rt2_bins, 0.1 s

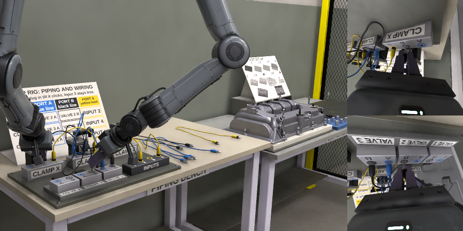R 224 -42 91, 66 25 -71, -34 94 1, 12. L 405 51 89, 58 -42 -70, 58 82 -1, 12. Base. Camera -836 665 537, 69 -69 -22, -70 -71 2

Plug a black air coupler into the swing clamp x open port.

0 128 128 126 128 128 128 254 128 128 126 128 128 128 255 128 128 128
